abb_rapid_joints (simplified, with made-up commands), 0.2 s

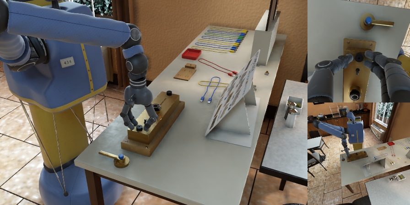R joints 128 27 -119 115 -67 26 -26, 679 -94 109, 0 0 -100, -94 -34 1, 31, tips 0 -28 177, 15 26 178, -15 26 178. Torso joints 486. Base. Camera 1390 -781 816, -58 63 -52, 74 67 -1
MoveAbsJ [128.3,27.2,-119.5,114.7,-66.9,26.3,-25.7], v10, fine, tool0;
g_MoveTo 31.3;
Set_thumb [0.0,-27.7,176.8];
Set_index [15.2,26.3,177.7];
Set_middle [-15.2,25.8,177.8];
Set_torso [486.0];
Set_base [0.0,0.0,0.0];

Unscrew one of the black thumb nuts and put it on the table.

MoveAbsJ [127.8,27.5,-118.9,114.6,-67.5,26.1,-3.0], v20, fine, tool0;
g_MoveTo 31.4;
Set_thumb [0.0,-27.3,176.8];
Set_index [15.2,27.0,177.7];
Set_middle [-15.2,26.3,177.7];
